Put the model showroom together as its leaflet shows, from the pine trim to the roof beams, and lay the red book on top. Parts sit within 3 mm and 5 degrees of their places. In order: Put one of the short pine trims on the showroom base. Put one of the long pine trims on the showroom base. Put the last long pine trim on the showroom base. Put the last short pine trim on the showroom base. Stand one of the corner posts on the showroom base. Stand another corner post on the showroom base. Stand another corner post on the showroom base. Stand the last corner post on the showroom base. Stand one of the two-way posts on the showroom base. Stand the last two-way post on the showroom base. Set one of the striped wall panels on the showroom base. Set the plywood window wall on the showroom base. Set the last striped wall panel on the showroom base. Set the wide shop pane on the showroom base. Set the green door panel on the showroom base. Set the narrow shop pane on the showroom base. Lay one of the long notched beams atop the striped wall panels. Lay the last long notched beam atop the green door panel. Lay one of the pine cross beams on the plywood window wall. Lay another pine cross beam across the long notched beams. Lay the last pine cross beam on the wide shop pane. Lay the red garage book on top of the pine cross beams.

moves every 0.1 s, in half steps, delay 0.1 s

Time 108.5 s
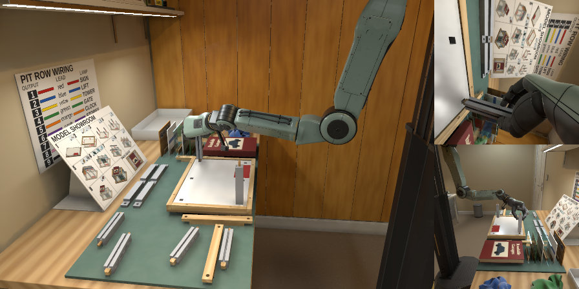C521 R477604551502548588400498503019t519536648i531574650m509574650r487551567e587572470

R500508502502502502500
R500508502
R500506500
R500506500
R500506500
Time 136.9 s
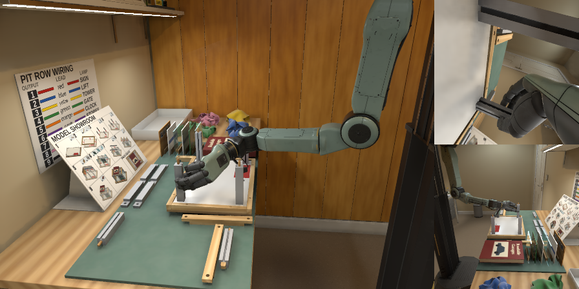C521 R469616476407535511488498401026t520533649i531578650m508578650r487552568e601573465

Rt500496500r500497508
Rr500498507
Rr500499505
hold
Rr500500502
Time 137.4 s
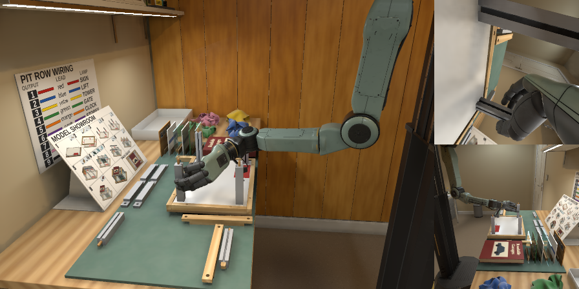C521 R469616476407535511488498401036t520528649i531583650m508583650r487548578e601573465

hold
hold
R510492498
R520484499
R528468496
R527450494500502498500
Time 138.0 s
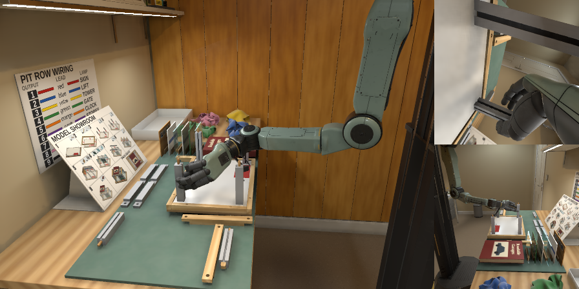C521 R472614476407535511488498401036t520528649i531583650m508583650r487548579e605574463

R517428495497502494500
R505414495497502492500
R493408497497502490500
R487410494494504489500
R483430493492506485500
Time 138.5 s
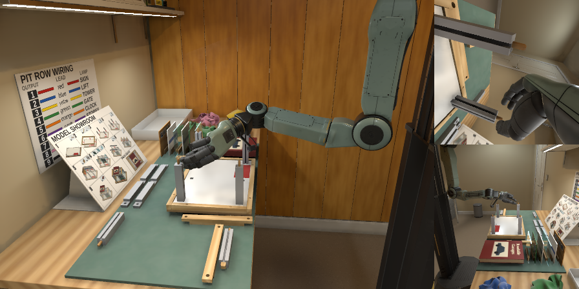C521 R475592474410542512486497401036t520528649i531583650m508584650r487548579e606574463

R478454491489508479500
R472474488486512476500
R468486487486514474500
R467492485486514472500
R467496485486516472500
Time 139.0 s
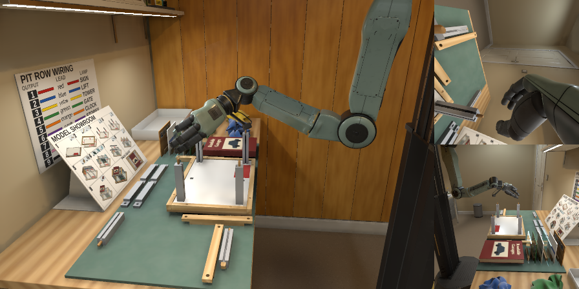C521 R468584471423562515474490404036t520528649i531583650m508584650r487548579e593573467

R467496483488518472500
R467494483488520474500
R465494483488522474500
R463496483488524476500
R463498483488524477500
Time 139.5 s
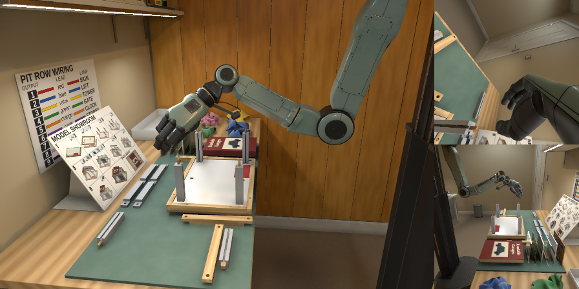C521 R460583467446582519453489412036t520528649i531583650m508584650r487548579e578570469

R463498483488526477500
R463496483489528479500
R463496481489528481500
R461498482492530485500
R461498482492530487500
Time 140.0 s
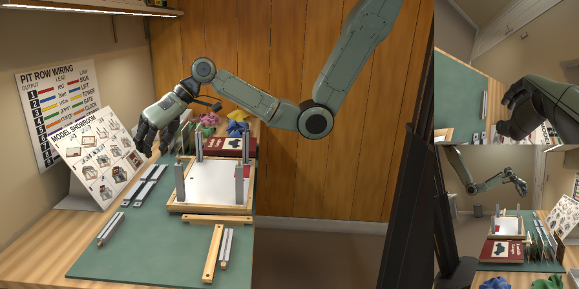C521 R450584462469593521430493429036t520528649i531583650m508584650r487548579e563565467

R461498482490530487500
R461498482490532489500
R459498482491534493500
R459498480491534497500
R459498480492534499500
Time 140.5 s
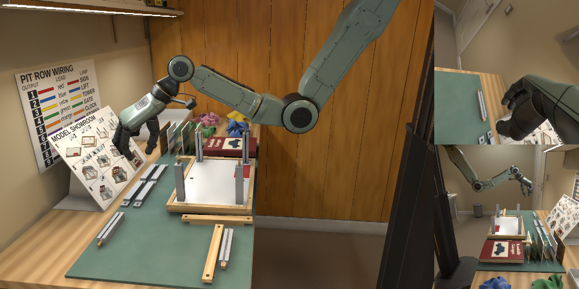C521 R440583457486597520411496455036t520528649i531583650m508584650r487548579e552559463

R460500480490534502500
R459498480488532504500
R459498482489532506500
R459500482487532510500
R459502480488530512500
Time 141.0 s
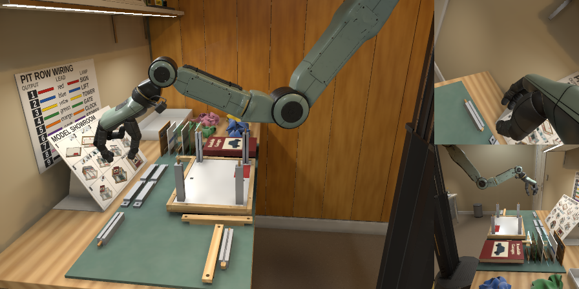C521 R428583451490599513401492486036t520528649i531583650m508584650r487548579e545554458

R463510481488528512500
R467522483488524512500
R476548489490516512500
R485574494493510509500
R491594497497506505500
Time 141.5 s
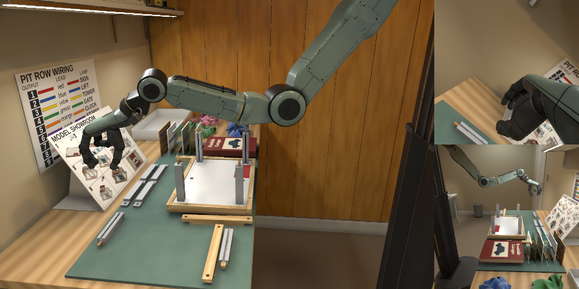C521 R419591447483598505402482510036t520528649i531583650m508584650r487548579e544553456

R495600497499502504500
R497604496499502504500
R498604498499502504500
R498594500
R500582500498502502500
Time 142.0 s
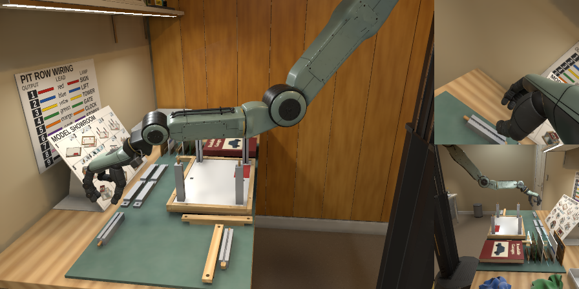C521 R417618446480598504403480513036t520528649i531583650m508584650r487548579e541551455

R500560500
R502538500
R502516500
hold
hold
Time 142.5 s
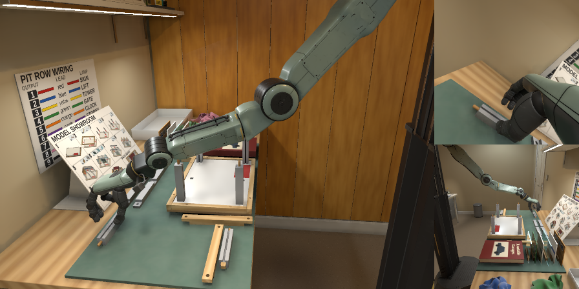C521 R417630446480598504403479514036t520528649i531583650m508584650r487548579e538548454

R500500502
hold
hold
R500506500
R502514502
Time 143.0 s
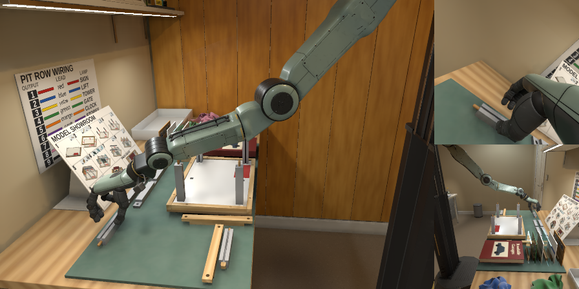C521 R417630446480598504403479514036t520528649i531583650m508584650r487548579e537548454

R500518502
R500520502
R498520500
R500522500
R500516500
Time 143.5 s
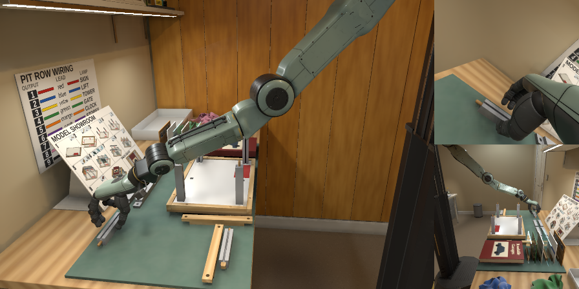C521 R417635446480598504403479514036t520528649i531583650m508584650r487548579e532542454

R502514500e469466497
R500508500e475472498
Re492490499
R502502500e500500502
Rt500503500i500496500m500497500e502500502
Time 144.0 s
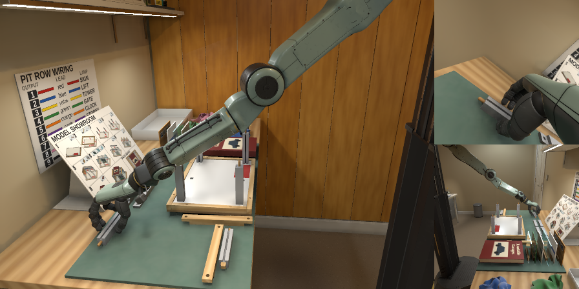C521 R417638446480598503403479514036t520529649i531583650m508584650r487548579e528538453

Rt500504500i500495500m500495500
Rt500504500i500495500
Rt500504500i500495500m500495500
Rt500504500i500495500m500495500
Rt500504500i500494500m500495500
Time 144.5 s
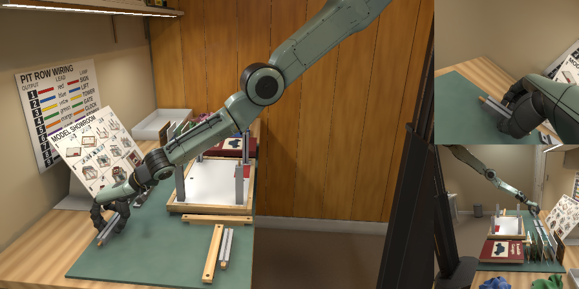C521 R417638446480598503403479514024t520534649i531577650m508577650r487548579e528537453

Rt500499500i500499500m500499500
Rt501509497i499495498m499497498r500500499
Rt502520494i498491496m499492496r500500497
Rt503528491i498487495m499488495r500500496
R498494502
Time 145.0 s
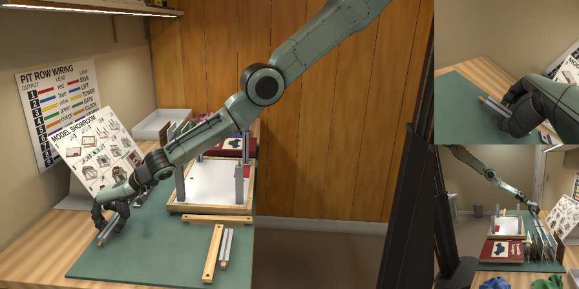C521 R417638446480598504403479514019t520536648i531574649m508575649r487548577e528538453

R498486502i498487496r500500497
R500476500r500500497
R500464498t502526491r500500497
R502462498r500501497
R502468500r500501497
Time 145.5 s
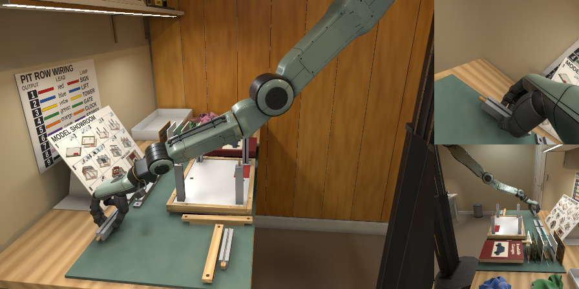C521 R417632446480598503403479514019t519536648i530574650m508574649r487548573e537547455

R500478500
Rr500501497
hold
hold
Rr500502499
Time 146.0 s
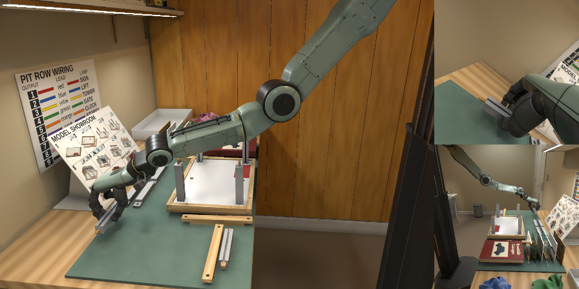C521 R417628446480598504403479514019t519536648i530574650m508574649r487551568e539549455

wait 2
R509484507496500501500
R520466513490500502500
R529456518488500502500
R534450521488500502500
R536446523486498502500
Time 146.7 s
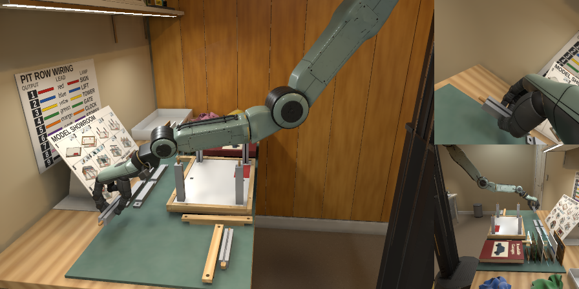C521 R422620449478598497403479516019t519536648i530574650m508574649r487552568e550557459

R540438524484498502500
R545430530482500501500
R552424533478500501500
R556418536476500502500
R556418538476500502500
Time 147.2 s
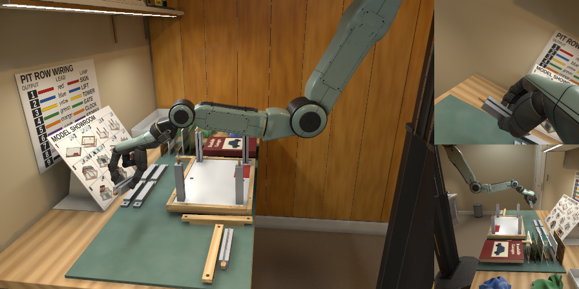C521 R434601456476595480404479519019t519536648i530574650m508574649r487552568e564565465

R556418538476498502500
R558420538476498502500
R560422537474500502500
R565430541472500502500
R570442546470498503500
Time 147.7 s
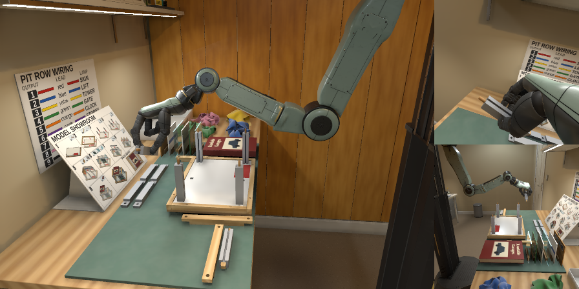C521 R450578465472587459405481523019t519536648i530574650m508574649r487552568e575569470

R579462551468498503500
R585482554466498501500
R589498555462498502500
R590504557462500504500
R590512557462500504500
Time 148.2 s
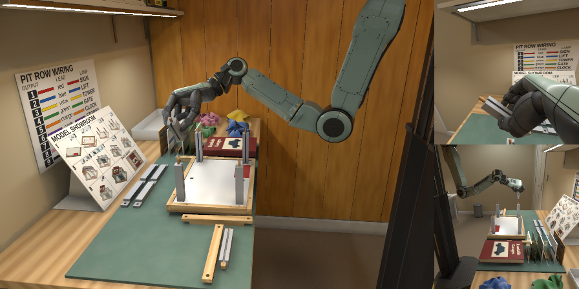C521 R473571478470569434405485528019t519536648i530574650m508574649r487552568e590572472

R587520553462498504500
R582536550464498503500
R578554549466498503500
R574568545468498503500
R571576544470498503500
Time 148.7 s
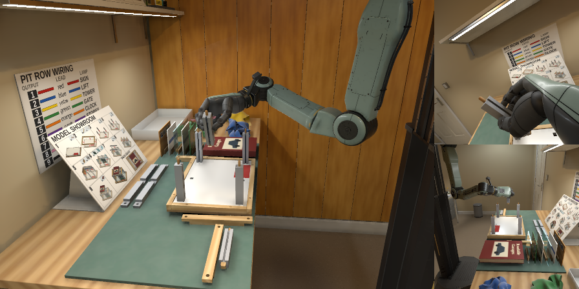C521 R496578491468542415405490531019t519536648i530574650m508574649r487552568e600573469

R571578544472500502500
R573576543470500501500
R569572542470498501500
R565568539474498502500
R558562536476498502500
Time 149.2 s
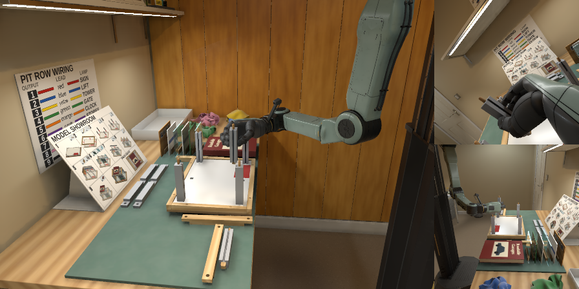C521 R515597503467516407406496533019t519536648i530574650m508574649r487552568e600573473

R548556533478498501500
R533552529482498501500
R505542521488498500500
R486532512
R479524505
